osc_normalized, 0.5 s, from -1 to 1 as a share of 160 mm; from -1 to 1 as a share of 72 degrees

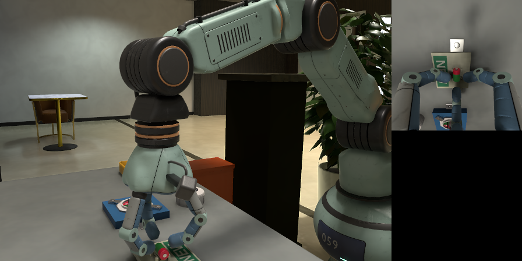R 586 130 26, 0 -1 -100, 87 -49 0, 27, tips 0 -21 133, 19 11 133, -19 10 132. Camera 743 546 270, -45 -87 -17, -89 46 0

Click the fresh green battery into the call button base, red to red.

[-0.002, -0.006, -0.039, 0.000, 0.000, 0.000, 0.73, 0.000, 0.038, 0.000, -0.032, -0.019, 0.000, 0.030, -0.018, 0.001]
